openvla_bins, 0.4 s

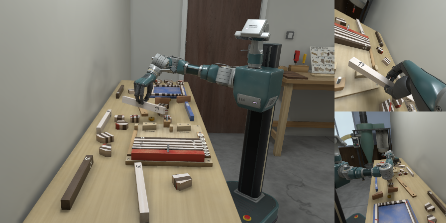R -115 -48 1314, -16 98 14, -59 2 -81, 12, tips 15 32 124, 24 59 125, 6 59 125, -10 43 56, -22 42 51. Base. Camera 1316, 3 -95 -32

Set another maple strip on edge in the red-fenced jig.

173 154 57 116 67 114 0 128 128 128 128 128 128 128 128 128 128 128 128 128 128 128 128 128 128
